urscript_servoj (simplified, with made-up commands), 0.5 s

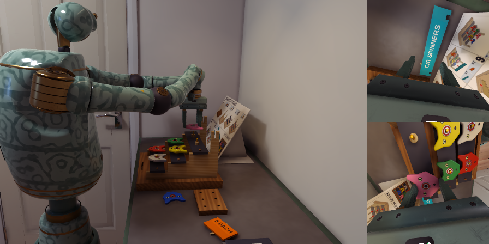R joints 82 -15 -58 48 107 -135 -157, 521 80 202, -1 0 -100, -99 14 1, 53. L joints 81 38 -69 58 113 -117 -38, 590 349 152, 0 0 -100, 100 -9 0, 63. Torso joints 395. Base. Camera 202 -1038 504, 24 94 -24, 97 -24 2
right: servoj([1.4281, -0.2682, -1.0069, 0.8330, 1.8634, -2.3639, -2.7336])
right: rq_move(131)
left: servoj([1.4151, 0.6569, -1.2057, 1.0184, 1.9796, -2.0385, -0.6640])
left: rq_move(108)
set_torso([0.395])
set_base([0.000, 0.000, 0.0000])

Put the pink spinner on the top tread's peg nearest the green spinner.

right: servoj([1.4111, -0.2604, -1.0086, 0.8450, 1.8349, -2.3432, -2.7528])
right: rq_move(154)
